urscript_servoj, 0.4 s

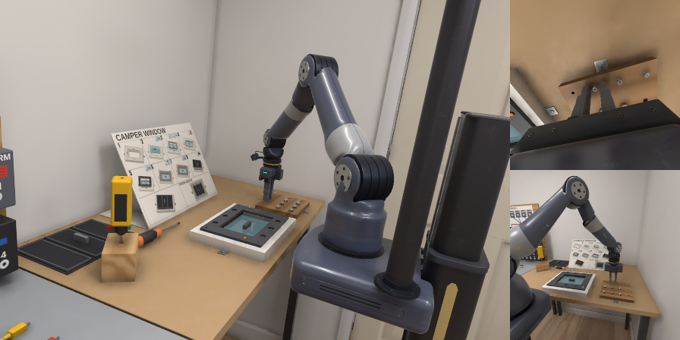R joints 44 55 77 0 49 -45, 426 -360 35, 0 0 -100, 1 -100 0, 20. Torso joints 532. Base. Camera -28 899 481, 37 -90 -25, -91 -40 11
servoj([0.7765, 0.9525, 1.3359, -0.0024, 0.8535, -0.7874])
rq_move(209)
set_torso([0.532])
set_base([0.000, 0.000, 0.0000])

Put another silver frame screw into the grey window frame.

servoj([0.7763, 0.9558, 1.3338, -0.0025, 0.8526, -0.7873])
rq_move(255)
set_base([0.000, 0.000, 0.0004])
